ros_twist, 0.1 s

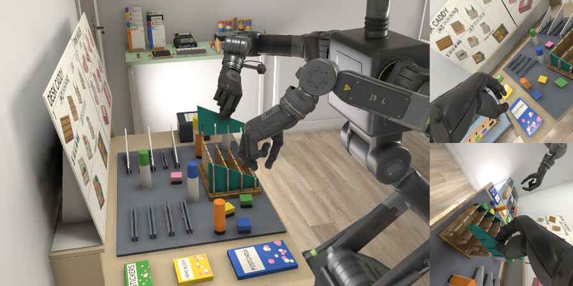R 450 -63 189, 45 8 -89, -4 100 7, 0, tips 15 39 124, 23 53 125, 6 52 125, -10 43 56, -22 42 51. L 450 339 240, 0 0 -100, -97 25 0, 14, tips 15 -32 125, 23 -62 125, 6 -61 126, -10 -40 66, -21 -39 59. Base. Camera 693 1106 676, -17 -88 -44, -98 19 -2

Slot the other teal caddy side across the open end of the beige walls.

right_twist: {linear: {x: 0.001, y: 0.006, z: -0.013}, angular: {x: 0.00, y: 0.00, z: 0.09}}
right_gripper: {position: 0.000}
right_thumb: {thumb_x: 0.000, thumb_y: 0.000, thumb_z: 0.000}
right_index: {index_x: 0.000, index_y: 0.000, index_z: 0.000}
right_middle: {middle_x: 0.000, middle_y: 0.000, middle_z: 0.000}
right_ring: {ring_x: 0.000, ring_y: 0.000, ring_z: 0.000}
right_little: {little_x: 0.000, little_y: 0.000, little_z: 0.000}
left_twist: {linear: {x: 0.000, y: 0.000, z: 0.000}, angular: {x: 0.00, y: 0.00, z: 0.00}}
left_gripper: {position: 0.014}
left_thumb: {thumb_x: 0.000, thumb_y: 0.000, thumb_z: 0.000}
left_index: {index_x: 0.000, index_y: 0.000, index_z: 0.000}
left_middle: {middle_x: 0.000, middle_y: 0.000, middle_z: 0.000}
left_ring: {ring_x: 0.000, ring_y: 0.000, ring_z: 0.000}
left_little: {little_x: 0.000, little_y: 0.000, little_z: 0.000}
cmd_vel: {linear: {x: 0.000, y: 0.000}, angular: {z: 0.00}}
